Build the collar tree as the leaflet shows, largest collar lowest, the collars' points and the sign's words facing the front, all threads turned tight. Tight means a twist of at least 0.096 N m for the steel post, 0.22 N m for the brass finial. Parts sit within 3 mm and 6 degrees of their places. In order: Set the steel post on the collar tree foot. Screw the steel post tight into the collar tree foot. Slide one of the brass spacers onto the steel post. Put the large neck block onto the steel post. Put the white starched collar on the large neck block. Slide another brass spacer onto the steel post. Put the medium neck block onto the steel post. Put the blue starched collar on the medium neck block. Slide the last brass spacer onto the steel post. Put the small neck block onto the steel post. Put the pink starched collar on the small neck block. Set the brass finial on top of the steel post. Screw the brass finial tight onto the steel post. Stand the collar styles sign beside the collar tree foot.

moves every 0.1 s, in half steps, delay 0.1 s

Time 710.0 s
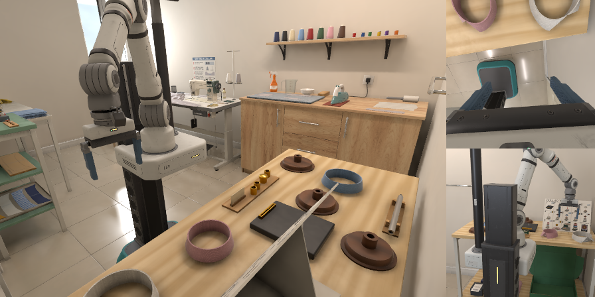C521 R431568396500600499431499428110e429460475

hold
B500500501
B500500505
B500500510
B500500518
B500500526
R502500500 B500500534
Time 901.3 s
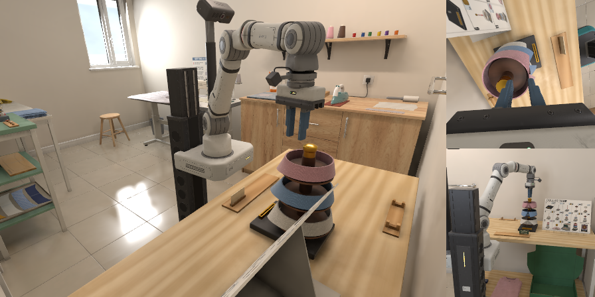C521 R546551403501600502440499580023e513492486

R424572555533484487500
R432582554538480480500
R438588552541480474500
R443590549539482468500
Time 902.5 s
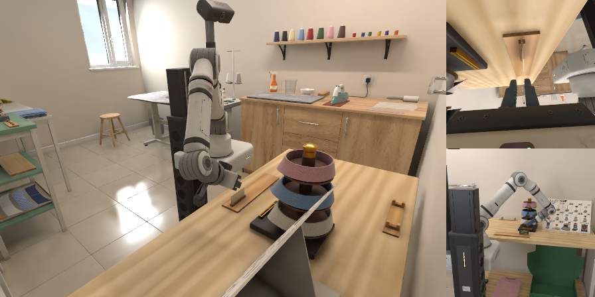C521 R510601431550560563422500562014e487506465

hold
hold
hold
hold
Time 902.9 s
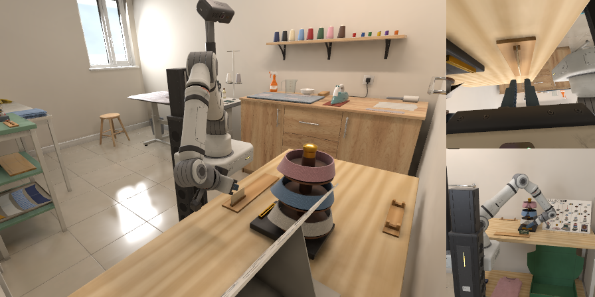C521 R509604432552557564422500563014e485509463

R498514500
R498528500
R500538498
R500538500
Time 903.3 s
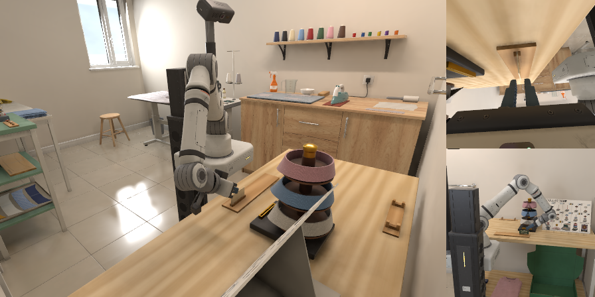C521 R509607432551557564422500563014e485510462

R500532500
R500524500
hold
R500504500
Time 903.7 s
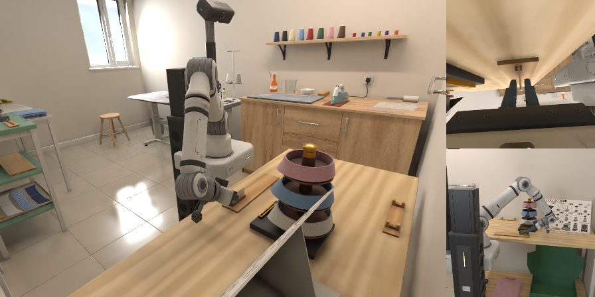C521 R509614432551557564422499563014e485514459

hold
hold
R500500500500500500486
hold
hold
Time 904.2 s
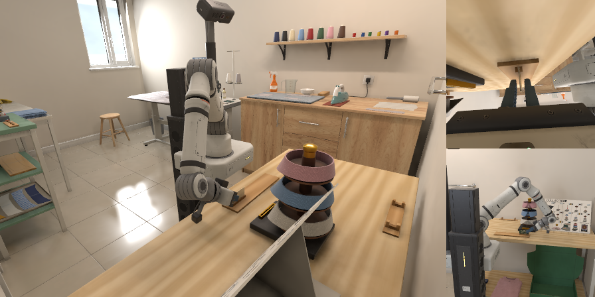C521 R509614432551557564422500563012e485515458

hold
R500496500
R500480500
R500462500
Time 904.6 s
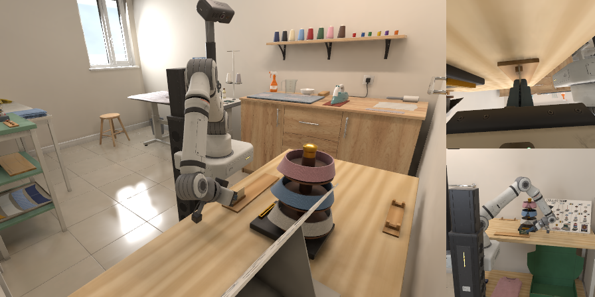C521 R509613432551557564422500563001e485514458

R507458495
R515464487
R531476471500502500500
R549486457
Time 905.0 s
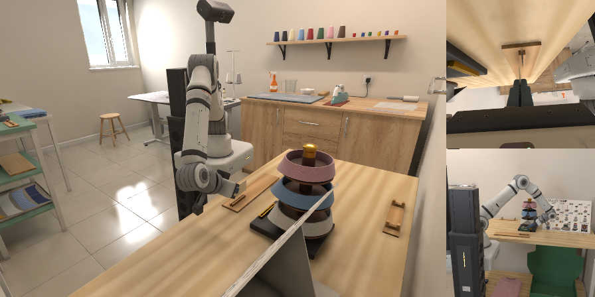C521 R511605430551558564422500563001e486511461

R566492442500502500500
R575490433500504498500
R568492439
R555498451500504500500
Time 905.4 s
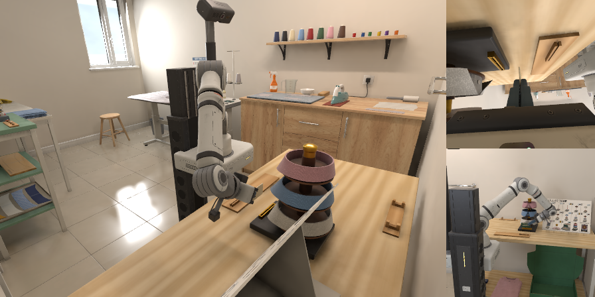C521 R525603418553557563424500564001e492516457

R535512469
R518520484
R507516493
R502506498
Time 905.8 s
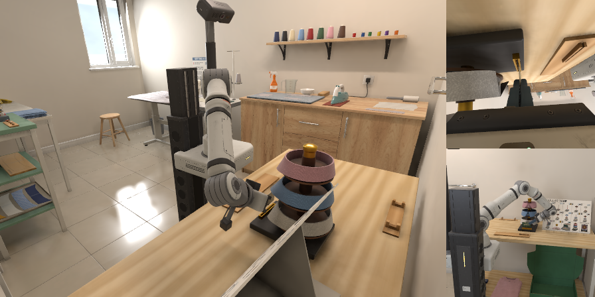C521 R532606412553557562424499565001e496522453

hold
hold
hold
R500502498502500496500
R498504496507500493500
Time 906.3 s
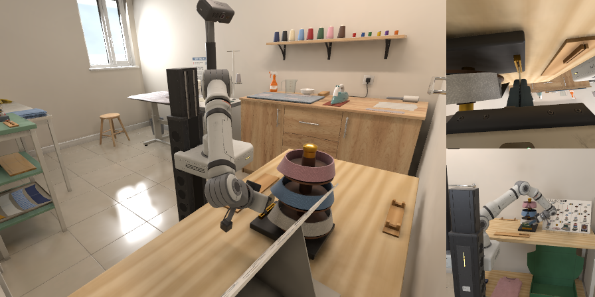C521 R532606412554557562425500566001e496522453

R496506496509500491500
R498504498509500491500
R500506498
R498510498
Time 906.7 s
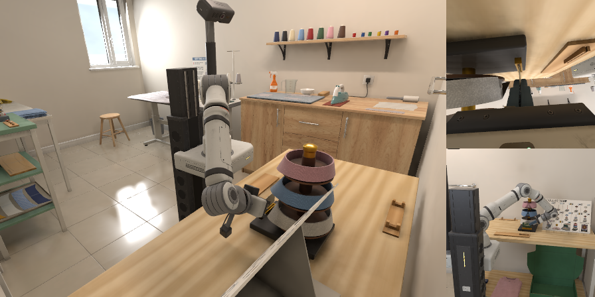C521 R532607411557551565424501566001e495527450

R498508500
R498506500
R498504498
R498502498498500502500
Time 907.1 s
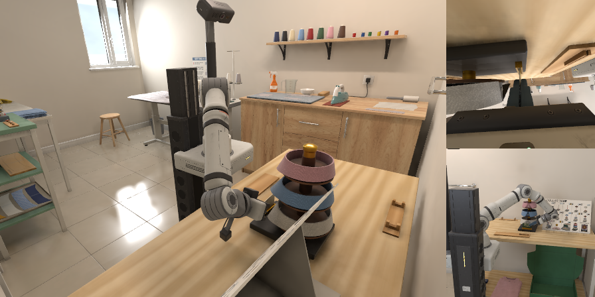C521 R531608411557550565424501566001e495528449

R498500500496500504500
R500500502493500505500
R500502502491500507500
R502504502491500507500
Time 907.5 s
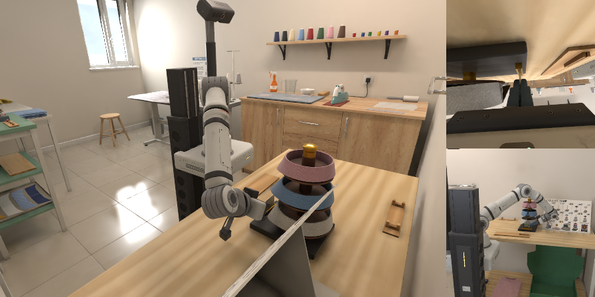C521 R531609410556553564424501566001e495527450

R502506500495500506500
R500508500
R500508500
R500506502
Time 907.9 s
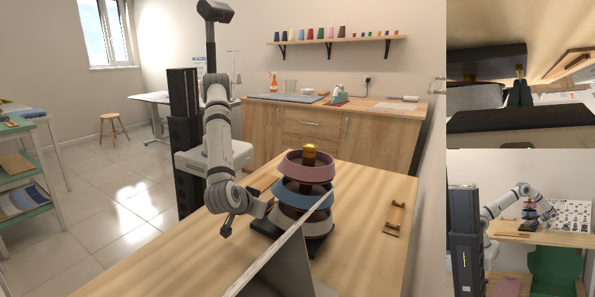C521 R532610411554557562425500566001e496525451

hold
hold
R500500500
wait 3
R500500500500500500511
hold
hold
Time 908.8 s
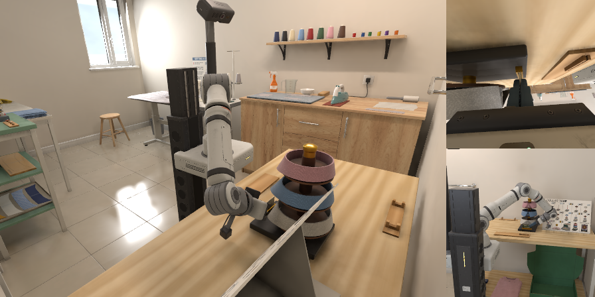C521 R531611411554557562425500566001e496526451

hold
R498496498
R495482493
R487466489
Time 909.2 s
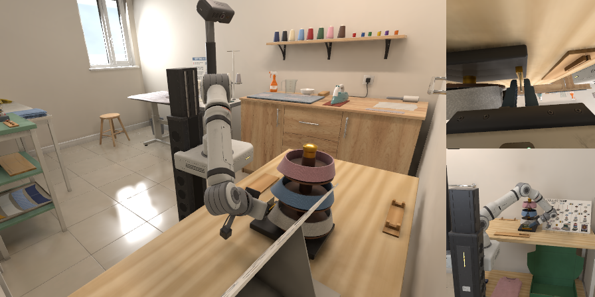C521 R531611410554557562425500566012e496526451

R477448488
R467434491
R456424500
R451420507
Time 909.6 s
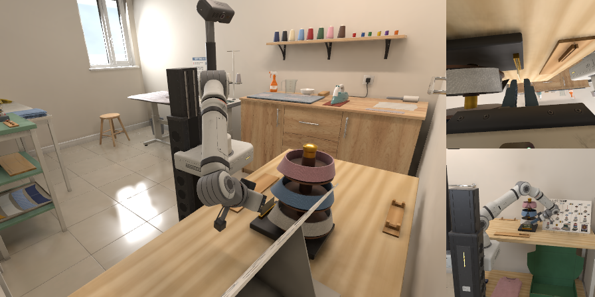C521 R527601408554557562425500566012e494522453

R451422509
R459432508500500500528
R469452505
R482470502
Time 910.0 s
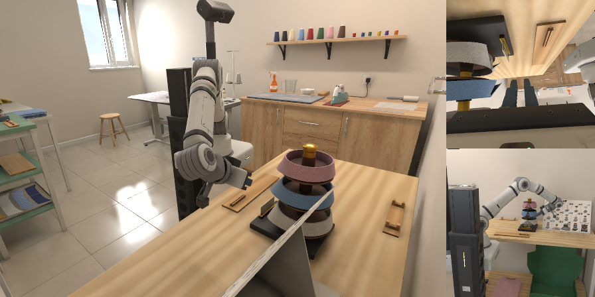C521 R517585410554558561425501566012e489514458

R492486501
hold
hold
hold
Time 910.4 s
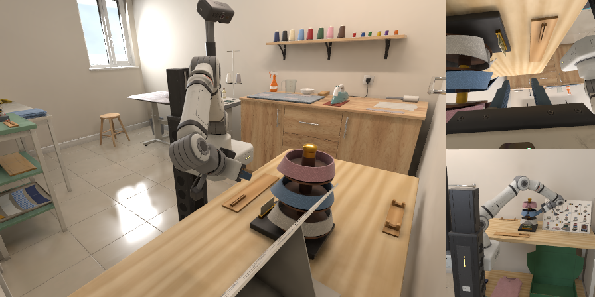C521 R515581410554558561425501566040e487513460

hold
hold
hold
hold
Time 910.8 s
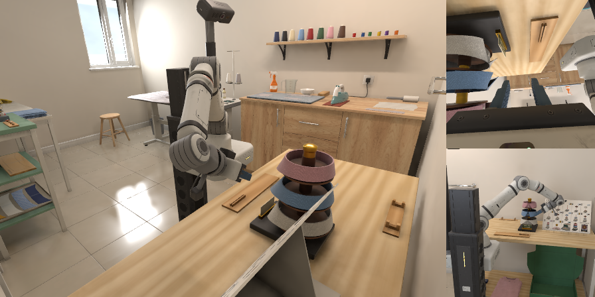C521 R515581410554557561425500566040e488513460

hold
hold
hold
hold
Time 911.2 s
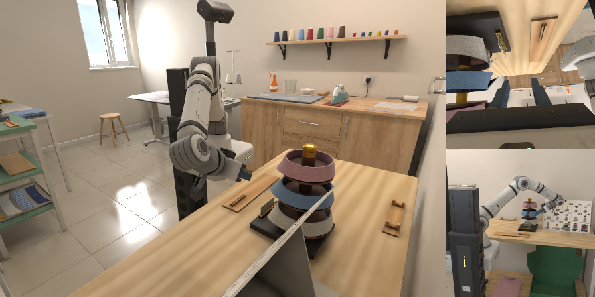C521 R515581410554557561425500566040e488513460

done
